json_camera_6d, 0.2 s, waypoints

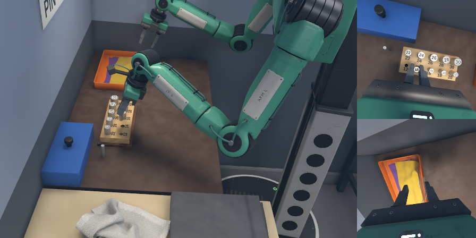R -141 -342 1735, -39 74 55, 92 31 24, 45. L -197 -32 1329, -45 71 54, -1 -61 79, 13. Base. Camera 899, 8 -80 -60
{"right": {"position": [-0.141, -0.342, 1.735], "rotation": [-0.006, -0.598, 0.802, 0.920, 0.310, 0.239], "gripper": 0.045}, "left": {"position": [-0.197, -0.032, 1.329], "rotation": [-0.891, -0.355, -0.283, -0.011, -0.607, 0.795], "gripper": 0.013}, "base": [0.000, 0.000, 0.000]}

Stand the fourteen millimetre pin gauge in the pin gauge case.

{"right": {"position": [-0.141, -0.342, 1.734], "rotation": [-0.007, -0.597, 0.802, 0.920, 0.310, 0.239], "gripper": 0.045}, "left": {"position": [-0.195, -0.030, 1.340], "rotation": [-0.891, -0.354, -0.283, -0.011, -0.607, 0.794], "gripper": 0.007}, "base": [0.000, 0.000, 0.000]}
